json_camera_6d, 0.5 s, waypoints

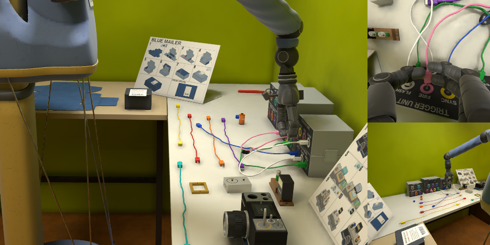R 347 49 1614, 6 99 11, -3 -11 99, 6, tips 0 -18 159, 15 6 160, -15 15 161. Base. Camera 640, 3 -95 -31
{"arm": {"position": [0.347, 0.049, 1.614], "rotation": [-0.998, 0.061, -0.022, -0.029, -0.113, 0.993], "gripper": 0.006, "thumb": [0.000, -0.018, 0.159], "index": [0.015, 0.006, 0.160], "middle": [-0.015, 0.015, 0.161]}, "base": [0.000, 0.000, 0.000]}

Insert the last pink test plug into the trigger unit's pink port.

{"arm": {"position": [0.361, 0.051, 1.614], "rotation": [-0.998, 0.056, -0.022, -0.028, -0.111, 0.993], "gripper": 0.000, "thumb": [0.000, -0.001, 0.149], "index": [0.015, -0.007, 0.153], "middle": [-0.015, 0.001, 0.154]}, "base": [0.000, 0.000, 0.000]}
